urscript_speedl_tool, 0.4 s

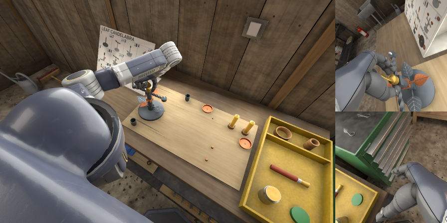R 474 485 -150, -2 72 69, 88 34 -33, 96, tips 15 -12 123, 21 106 124, 4 106 125, -13 107 122, -28 104 102. L -94 513 548, 0 100 0, 94 0 -33, 34, tips 15 -22 124, 24 -71 125, 6 -71 125, -10 -40 66, -21 -39 59. Base. Head 41 51. Camera 689, 0 78 62, 100 0 0

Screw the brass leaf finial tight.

speedl(in_tool([0.000, 0.000, 0.000, 0.00, 0.00, 0.00]), a=5) # right
rq_move(0) # right
set_thumb([0.000, 0.000, 0.000]) # right
set_index([0.000, 0.000, 0.000]) # right
set_middle([0.000, 0.000, 0.000]) # right
set_ring([0.000, 0.000, 0.000]) # right
set_little([0.000, 0.000, 0.000]) # right
speedl(in_tool([-0.001, -0.002, 0.000, 0.00, 0.01, -1.23]), a=5) # left
rq_move(164) # left
set_thumb([0.000, 0.000, 0.000]) # left
set_index([0.000, 0.000, 0.000]) # left
set_middle([0.000, 0.000, 0.000]) # left
set_ring([0.000, 0.000, 0.000]) # left
set_little([0.000, 0.000, 0.000]) # left
set_base([0.000, 0.000, 0.000])
set_head([0.00, 0.00])
